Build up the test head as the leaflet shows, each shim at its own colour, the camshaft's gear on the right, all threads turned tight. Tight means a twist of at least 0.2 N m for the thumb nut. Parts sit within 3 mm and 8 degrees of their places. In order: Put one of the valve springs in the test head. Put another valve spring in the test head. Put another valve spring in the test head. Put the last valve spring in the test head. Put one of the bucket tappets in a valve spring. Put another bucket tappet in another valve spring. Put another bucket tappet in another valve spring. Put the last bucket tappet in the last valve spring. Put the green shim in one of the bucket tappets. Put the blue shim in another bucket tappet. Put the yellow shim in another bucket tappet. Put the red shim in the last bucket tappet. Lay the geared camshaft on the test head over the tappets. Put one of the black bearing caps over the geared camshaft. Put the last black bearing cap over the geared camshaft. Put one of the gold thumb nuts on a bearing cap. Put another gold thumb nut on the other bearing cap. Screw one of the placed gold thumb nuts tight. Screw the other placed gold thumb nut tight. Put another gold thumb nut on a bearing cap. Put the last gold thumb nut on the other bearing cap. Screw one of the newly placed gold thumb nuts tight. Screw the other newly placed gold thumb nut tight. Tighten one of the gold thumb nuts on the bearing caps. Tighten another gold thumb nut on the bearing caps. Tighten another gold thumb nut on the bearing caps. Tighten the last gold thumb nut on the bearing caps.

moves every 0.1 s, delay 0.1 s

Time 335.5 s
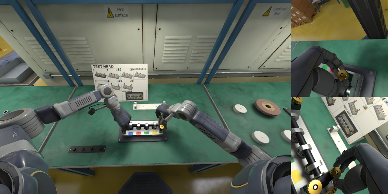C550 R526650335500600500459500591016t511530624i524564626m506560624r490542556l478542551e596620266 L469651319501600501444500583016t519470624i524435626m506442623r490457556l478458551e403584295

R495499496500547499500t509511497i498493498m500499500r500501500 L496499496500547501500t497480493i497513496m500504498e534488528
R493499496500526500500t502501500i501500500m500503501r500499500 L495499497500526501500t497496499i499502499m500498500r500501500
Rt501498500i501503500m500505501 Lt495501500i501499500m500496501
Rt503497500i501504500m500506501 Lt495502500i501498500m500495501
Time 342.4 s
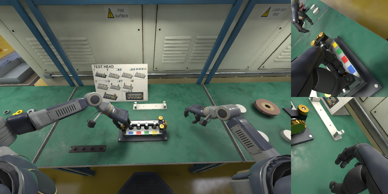C550 R571652336500600500447500585040t515520624i524574626m506574626r490540566l479539560e614607243 L469648320501600500401501512004t531464622i522443623m506449620r490457556l478458551e386580278

L497508497t491486496i500503500m500496502r500501502l500500501
L496500497t490495499i501499501m500492503r500503503l501502503
L496493497500499501500t489506502i502492502m501487504r500502508l501503505
L498487499501496501500t491510502i502492501m501489503r500501505l501502506
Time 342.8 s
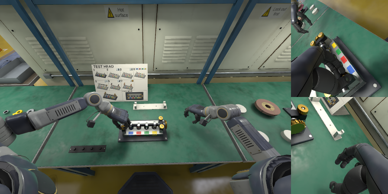C550 R572652335500600499447500585040t515520624i524574626m506574626r490540566l479539560e614607242 L468647319500600500401500512008t523463623i523440625m506441623r490459560l479461554e386579277

L500485501501489500500t491510502i501493501r500500503e495487496
L500488504500480500500m500497501r500500502l500500503e493485493
L500492509500474500500t496501500i500499500r500500502e494485494
L500495513500471500500r500500502
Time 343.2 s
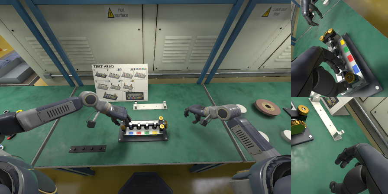C550 R572652335500600500447500585040t515520624i524574626m506574626r490540566l479539560e614607242 L468642322500600500401500486024t515473625i524433625m506434625r490459564l479461559e383573274

L499499515500470500500r500500502
L499502515501470500500
L500504513501470500500
L500506512500470500500
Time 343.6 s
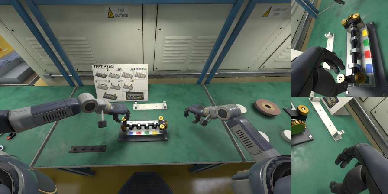C550 R572652335500600500447500585040t515520624i524574626m506574626r490540566l479539560e615607242 L468643328499600500417499444024t515473624i524433625m506434625r490460566l479461559e383567276

L500508511500471499500
L500510510500472499500
L499509507501476500500
L499507503501482500500
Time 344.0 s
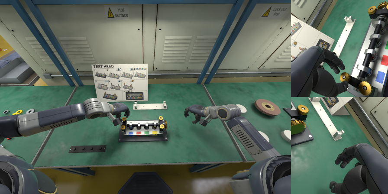C550 R572652335500600500447500585040t515520624i524574626m506574626r490540566l479539560e614607242 L468646332500600500442500418024t515473624i524433625m506434625r490460566l479461559e384574276

L499504501501490500500
hold
hold
hold
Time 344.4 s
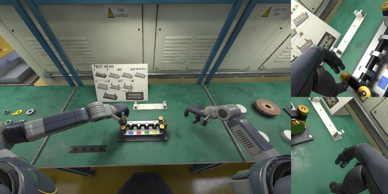C550 R572652335500600500447500585040t515520624i524574626m506574626r490540566l479539560e614607242 L468648333500600501453501412024t515473624i524433625m506434625r490460566l479461559e386583274

hold
Le503517493
Le505532485
Le508535484
L500500499e511534485
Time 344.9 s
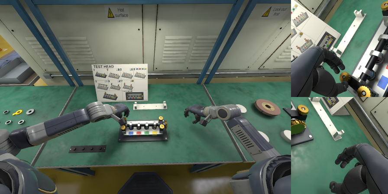C550 R572652335500600500447500585040t515520624i524574626m506574626r490540566l479539560e614607242 L468648333500600500453500412024t515473624i524433625m506434625r490460566l479461559e386590271

L500500499e513535484
Le516534484
Le518532485
Le517526488
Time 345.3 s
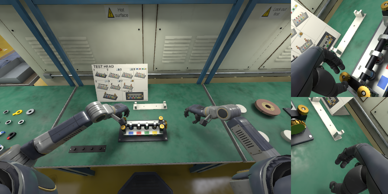C550 R572652335500600500447500585040t515520624i524574626m506574626r490540566l479539560e614607242 L468648333500600500453500412024t515473624i524433625m506434625r490460566l479461559e394608262

hold
hold
hold
Lt500497500i500502500m500503500
L500500499500501500500t500495500i500504500m500505500
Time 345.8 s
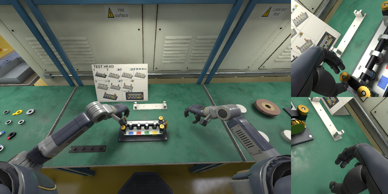C550 R572652335500600500447500585040t515520624i524574626m506574626r490540566l479539560e614607242 L468648333500600501453500412023t515472624i524434625m506434625r490460566l479461559e396611261

Lt500495500i500504500m500505500
L500501499500501500500t500495500i500505500m500504500
L499501499500501500500t500496499i499501500m500502499
L499502499500501500500t501492497i499503499m500504498r500500498l500499499
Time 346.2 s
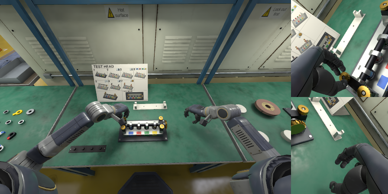C550 R572652335500600500447500585040t515520624i524574626m506574626r490540566l479539560e614607242 L468648333500600500451500413014t515468625i524439625m506439626r490460566l479461559e396611261

L500505499500501500500t501491497i499503499m500505498l500499498
L500509499500501500500t501491498i500504499r500500497
L499512499t501491498m499506498l501500498
L499515499499504500500t501490497i500503499r500500498
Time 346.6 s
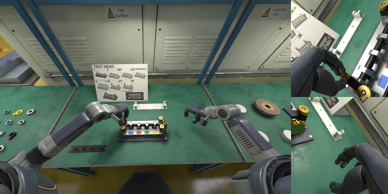C550 R572652336500600500447500585040t515520624i524574626m506574626r490540566l479539560e614607243 L468648334500600501450501413010t515465624i523441624m506439625r490459563l479460557e395611261

L499516499499514501500t501489497m500507498l500500498
L499516499498525501500t501488497i499503499r500499498
L499516499498531501500t500487496i499504499m500508497
L500516499499532500500t499486496
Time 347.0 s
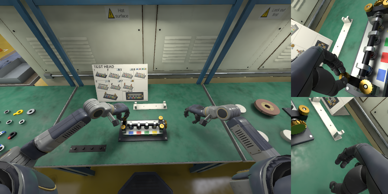C550 R572652336500600500447500585040t515520624i524574626m506574626r490540566l479539560e614607244 L468648334500600501430500428010t518465623i523441624m506439625r490459561l478460555e392606264

L500516499499533500500t498485495i499505498m500509496l501499499
L500516499499533500500t497483494i499506498r500500499
L500516498499533500500t495482494m500509496
L500516497499533500500t493481494i500507498r499500499l500500499
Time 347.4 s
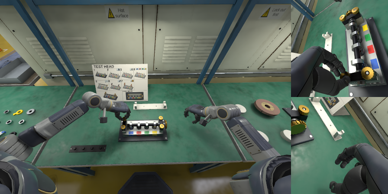C550 R572652336500600500447500585040t515520624i524574626m506574626r490540566l479539560e614607243 L468648335500600501404501473009t526465623i522441624m505442625r490459560l479459554e391597273

L500516496500534501500t492480493m500508496r499499499
L500515496500532501500t490479493i500508498r500499499l500500499
L499515495500521501500
Lt488478492i500509498m500506497r500500498l500499499
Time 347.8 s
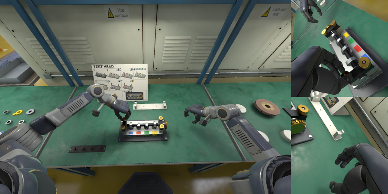C550 R571652336500600500447500585040t515520624i524574626m506574626r490540566l479539560e614607243 L468648335501600500401501511005t532464623i522442623m505446623r490458559l479459553e395596281

Lm500505497l500499498
Lt487481493i500507498m500504497r500499498
L497514495t491483494i500506498m500503498
L497507495t491489497i501502500m501498500r500500501l501501501
L498499495t489498500i501498501m501494501r499500504l501501504
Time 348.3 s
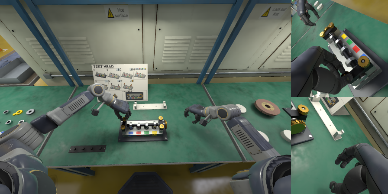C550 R571652335500600500447500585040t515520624i524574626m506574626r490540566l479539560e614607243 L468648335501600500401501512005t532464623i522441624m505446623r490457557l478458552e395596281

L499491495500500501500t489508502i502493502m501488502r500504506l501502507e496493500
L502484494500498500500t489510501i501493501m501489501r500502507e496491501
L510484497500493500500t491509501m500493501l500501504e498493502
L520489499500487500500t494503500i500498500r500500502
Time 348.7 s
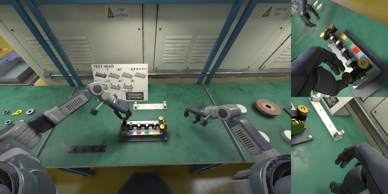C550 R572652335500600500447500585040t515520624i524574626m506574626r490540566l479539560e615607242 L469645333500600500401500511019t521470624i523435625m506436625r490460563l479461558e394593280

L533495500500480501500r500500501
L542498501500475501500
L547499500501473500500e514498518
L549500499501472500500
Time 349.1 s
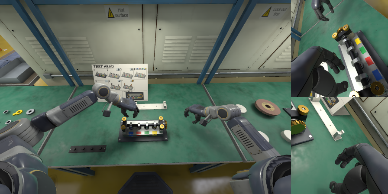C550 R572652335500600500447500585040t515520624i524574626m506574626r490540566l479539560e614607242 L484642334499600500402499479024t515473624i523433625m506433625r490460566l479461560e398592285

L549501499501472499500
L550502500501471499500
L550503500500471499500
L548504500500472499500
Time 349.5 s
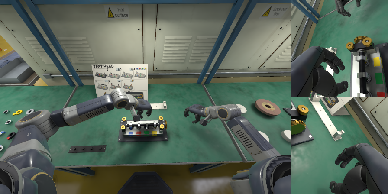C550 R572652335500600500447500585040t515520624i524574626m506574626r490540566l479539560e614607242 L505642334499600500420499441024t515473624i523433625m506433625r490460566l479461560e412596296

L543506500501474500500
L537508500501477500500e548509513
L524510500501482500500
L512511499500488500500
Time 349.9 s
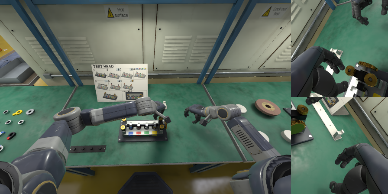C550 R571652335500600500447500585040t515520624i524574626m506574626r490540566l479539560e614607242 L523645335500600500446500416024t515473624i523433625m506433625r490460566l479461560e431601302

L504507499500494500500
hold
L499500499
hold
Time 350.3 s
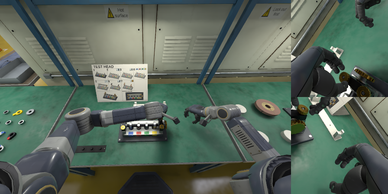C550 R571653335500600500447500585040t515520624i524574626m506574626r490540566l479539560e614607242 L525648335499600500453500412024t515473624i523433625m506433625r490460566l479461560e434602302

Lt500496500i500504500m500504500
Lt500495500i500505500m500505500
Li500505500m500505500
L499500499500501499500t500496500i500504500m500504500
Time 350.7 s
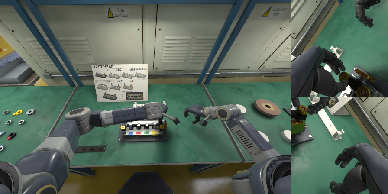C550 R571653335500600500447500585040t515520624i524574626m506574626r490540566l479539560e614607242 L525648335499600500452500412017t515470624i523437625m506437625r490460566l479461560e434602302

Lt501490497i500504498m500504498r500500499l500500499
L499501499500501500500t502477491i498510496m500510495r500500497l501500497
L499503499500502500500t503470487i498513495m499514493
L499506499t503472487m499515493r500500497l501499497
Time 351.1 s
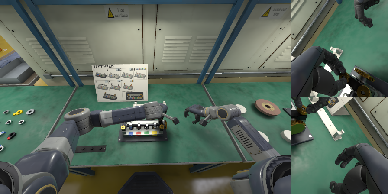C550 R572653335500600500447500585040t515520624i524574626m506574626r490540566l479539560e614607242 L525648335500600500451500413009t515465623i523442624m506438625r490460563l479461557e433602302

L499509499500501500500t504471486i498512495m500515492r500500497l501500497
L499513499t503473488i498510496m500514493l500500498
L499516499500503501500t502477490i498509496m500512494r500500497l500500498
L499516499499514501500t502480492i498507497m500510495l500500498
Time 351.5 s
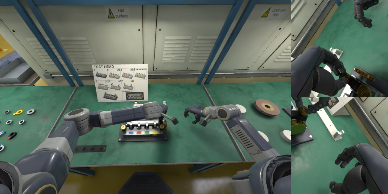C550 R572653336500600500447500585040t515520624i524574626m506574626r490540566l479539560e615608243 L526649336501600501449501414009t516465623i523443624m505439625r490460560l479461555e434603302

L499516499499525501500t502482493i499506498m501509496r500499497l500499498e485492502
L500516499499531501500t500483493i499506498l500499498
L500516498499533502500t499482493i499507498
L500516496499533502500t497480492i499508498m500508496r499499499l500499499
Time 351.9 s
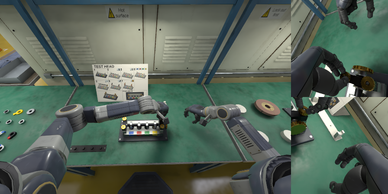C550 R572652336500600500447500585040t515520624i524574626m506574626r490540566l479539560e615607243 L526648336501600500422501437009t522465623i523442624m505441624r490459557l479460552e429598304

L500516496500532501500t496476490i499510497m500509495l500499499
L500516495500533501500t495475490r500498499
L500516494500533501500
L500516494500534502500
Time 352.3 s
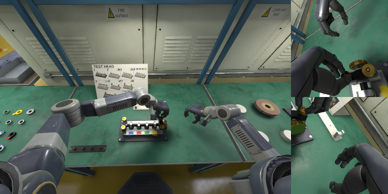C550 R572652336500600500447500585040t515520624i524574626m506574626r490540566l479539560e615607243 L526648336501600500401501484004t528465623i522442624m505450620r490458556l478459551e428592306

L499516495500532502500t491478491i500509497m500500501
L499516497500520501500t491480492i500508497m500498501
L498515499500508501500t491483493i500506498m500497501
Lt491484494i500505499
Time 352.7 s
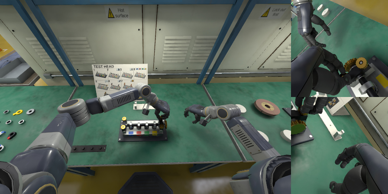C550 R572652336500600500447500585040t515520624i524574626m506574626r490540566l479539560e614607243 L526648336501600499401501513002t527463623i523443623m505448620r490457556l478459551e432593307

Lt491485495i500504500m501498501
L498513500t493485495
L498506500t494491497i500500501m500496502r500501502l500501501e500497501
L498498500t493500500i500495502m500492503r500501503l500501503
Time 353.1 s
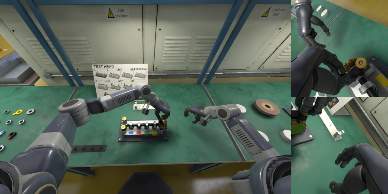C550 R572652336500600500447500585040t515520624i524574626m506574626r490540566l479539560e614607243 L526648335501600499401501514003t527463623i523444623m506446622r490458556l478459551e432593307

L498492500501498501500t491509502i501491502m500488504r500502508l501502507
L499486499501494500500t490511502i501490502m501489503r500501505
L499485495501486500500t491509501i501494501m500494501
L499488491501479500500t496503500i500498500r500500502l500500502
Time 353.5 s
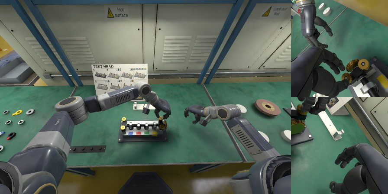C550 R571652335500600499447500585040t515520624i524574626m506574626r490540566l479539560e614607242 L525645334500600500400500507022t518471624i524434625m506434625r490459563l479461558e430591307

L499492487500474500500l500500502e485488500
L499496485500471500500r500500502e489490500
L499500483500470500500r500500502
L500502483500469500500
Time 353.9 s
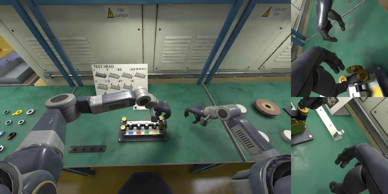C550 R572652335500600500447500585040t515520624i524574626m506574626r490540566l479539560e614607242 L525642328500600500407500463025t515473624i523434625m506433625r490460565l479461560e424587306

L500505484500469500500
L500506485500469500500
L500508487500470500500
L500509490501472499500
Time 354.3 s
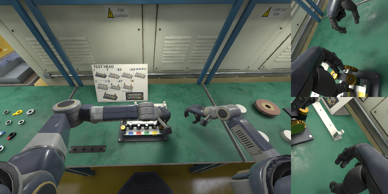C550 R572652335500600500447500585040t515520624i524574626m506574626r490540566l479539560e614607242 L526645322499600500433499426025t515473624i523434625m506433625r490460566l479461560e429595304

L499509494501478499500e516514497
L499507497500485500500
L499504499500492500500
hold
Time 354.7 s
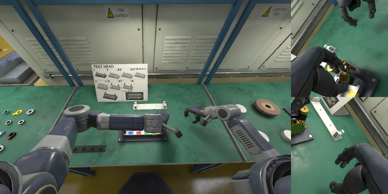C550 R571652335500600500447500585040t515520624i524574626m506574626r490540566l479539560e614607242 L526648321500600500453500412025t515473624i523434625m506433625r490460566l479461560e434600303

hold
hold
Lt500495500i500505500m500505500
L499500499500501500500
L499500499500502500500t500495500i500505500m500505500
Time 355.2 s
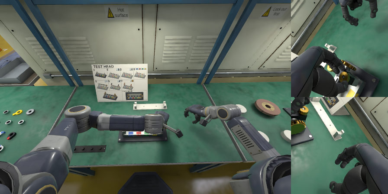C550 R571652335500600500447500585040t515520624i524574626m506574626r490540566l479539560e614607242 L526648321500600500453500412018t515470624i523437625m506437625r490460566l479461560e434600303

L499501499t500498500i500502500m500501500
L499501499500501500500t501490497i499505499m500505498r500500499l500500499
L499502499500501500500t501488496i499505498m500506497r500500497l500500497
L499505499500501500500t500493498i500502499m500503499
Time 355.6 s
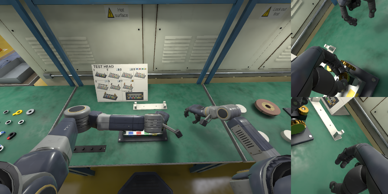C550 R571652335500600500447500585040t515520624i524574626m506574626r490540566l479539560e614607242 L526648321500600500451500413011t515466624i523441625m506439625r490460566l479461559e433600303

L499509499500501500500t500495499i500501500m500504499r499500497
L499512499t500494499i500502500l501499499
L499515499499503501500t501492498m500505498
L499516499499514501500
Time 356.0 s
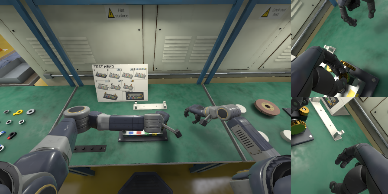C550 R572652336500600500447500585040t515520624i524574626m506574626r490540566l479539560e615607243 L526648322501600501450501414010t515465623i523442625m506439625r490460562l479460557e433600304

L499516499499526501500t501490498i500503499m500506498r500499499l500500499e481489501
L498516499500531501500t501489497r500499498e481482504
L498516499500532501500t501488496i499504498m500507497l500500498e485480505
L499516499499532501500t501487496e490479506
